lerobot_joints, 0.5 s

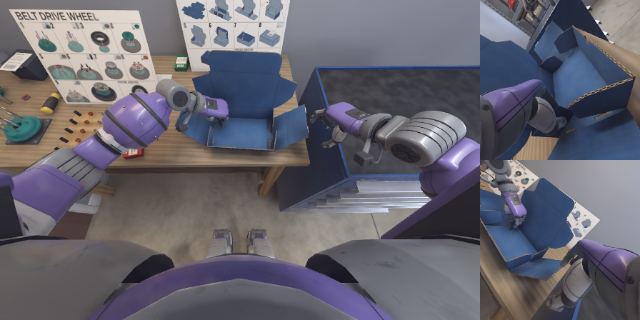R joints -13 62 4 139 38 -49 25, 349 -234 141, 20 8 -98, 91 36 22, 44, tips 15 6 124, 15 87 125, 6 44 74, -10 40 66. L joints 45 35 -50 94 61 -53 -50, 477 79 30, 32 4 -95, -15 99 -1, 0, tips 16 -41 122, 17 -53 123, 7 -46 60, -10 -43 56. Torso joints 523. Base. Head 0 66. Camera 80 -1 536, 41 0 -91, 0 -100 0
{"right_j1.pos": -12.5, "right_j2.pos": 62.5, "right_j3.pos": 4.4, "right_j4.pos": 139.3, "right_j5.pos": 38.5, "right_j6.pos": -49.3, "right_j7.pos": 25.3, "right_grip.pos": 46, "right_thumb_x.pos": 14.6, "right_thumb_y.pos": 6.3, "right_thumb_z.pos": 124.1, "right_index_x.pos": 14.7, "right_index_y.pos": 87.3, "right_index_z.pos": 125.1, "right_middle_x.pos": 6.4, "right_middle_y.pos": 43.6, "right_middle_z.pos": 73.9, "right_ring_x.pos": -9.9, "right_ring_y.pos": 40.1, "right_ring_z.pos": 65.9, "left_j1.pos": 45.5, "left_j2.pos": 34.9, "left_j3.pos": -50.0, "left_j4.pos": 93.9, "left_j5.pos": 61.0, "left_j6.pos": -53.5, "left_j7.pos": -50.2, "left_grip.pos": 0, "left_thumb_x.pos": 16.0, "left_thumb_y.pos": -41.1, "left_thumb_z.pos": 122.3, "left_index_x.pos": 16.7, "left_index_y.pos": -53.1, "left_index_z.pos": 123.2, "left_middle_x.pos": 6.7, "left_middle_y.pos": -46.1, "left_middle_z.pos": 60.4, "left_ring_x.pos": -10.3, "left_ring_y.pos": -43.4, "left_ring_z.pos": 55.9, "t1.pos": 523.4, "forward.pos": 0.0, "left.pos": 0.0, "turn_left.pos": 0.0, "pan.pos": -0.1, "tilt.pos": 65.8}

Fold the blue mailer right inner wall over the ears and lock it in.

{"right_j1.pos": -16.3, "right_j2.pos": 60.7, "right_j3.pos": 6.2, "right_j4.pos": 137.6, "right_j5.pos": 36.5, "right_j6.pos": -47.3, "right_j7.pos": 24.8, "right_grip.pos": 52, "right_thumb_x.pos": 14.6, "right_thumb_y.pos": 2.6, "right_thumb_z.pos": 124.0, "right_index_x.pos": 14.8, "right_index_y.pos": 91.0, "right_index_z.pos": 125.1, "right_middle_x.pos": 6.4, "right_middle_y.pos": 44.3, "right_middle_z.pos": 73.4, "right_ring_x.pos": -9.9, "right_ring_y.pos": 40.2, "right_ring_z.pos": 65.7, "left_j1.pos": 45.6, "left_j2.pos": 34.4, "left_j3.pos": -50.2, "left_j4.pos": 91.8, "left_j5.pos": 62.2, "left_j6.pos": -53.4, "left_j7.pos": -51.6, "left_grip.pos": 0, "left_thumb_x.pos": 18.8, "left_thumb_y.pos": -65.1, "left_thumb_z.pos": 110.7, "left_index_x.pos": 21.3, "left_index_y.pos": -30.1, "left_index_z.pos": 110.7, "left_middle_x.pos": 6.6, "left_middle_y.pos": -45.1, "left_middle_z.pos": 62.2, "left_ring_x.pos": -10.2, "left_ring_y.pos": -42.6, "left_ring_z.pos": 56.5, "t1.pos": 522.7, "forward.pos": 0.0, "left.pos": 0.0, "turn_left.pos": 0.0, "pan.pos": -0.1, "tilt.pos": 65.8}
